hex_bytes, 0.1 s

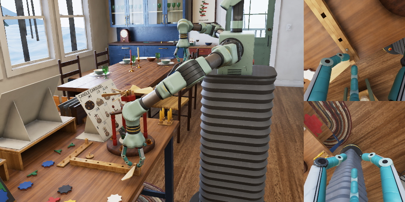R 215 316 1969, 0 100 0, 99 0 13, 44, tips 0 -30 146, 26 15 147, -26 15 147. L -90 613 1068, 1 100 5, 32 -5 95, 93, tips 0 119 121, 20 -11 147, -19 -11 147. Base. Camera 672, -1 30 95, 100 3 0

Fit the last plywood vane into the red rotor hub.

800800800800800800B0C800800800800800800800800800800800800800800800583800800800800800800800800800800800800
